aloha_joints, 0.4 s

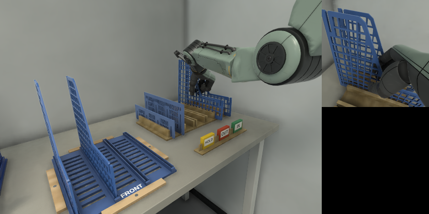R joints 14 27 70 -36 -63 90, 756 -262 113, 47 -4 -88, 4 -100 6, 18, tips 19 38 148, 31 74 150, 8 75 149, -13 49 80. Torso joints 675. Camera 134 346 325, 80 -52 -31, -56 -83 -5
[0.237, 0.473, 1.218, -0.620, -1.100, 1.567, 0.15, 0.019, 0.038, 0.148, 0.031, 0.074, 0.150, 0.008, 0.075, 0.149, -0.013, 0.049, 0.080, 0.675]

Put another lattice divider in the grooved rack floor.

[0.237, 0.479, 1.195, -0.626, -1.086, 1.580, 0.06, 0.019, 0.043, 0.148, 0.031, 0.068, 0.150, 0.008, 0.070, 0.149, -0.013, 0.049, 0.080, 0.675]
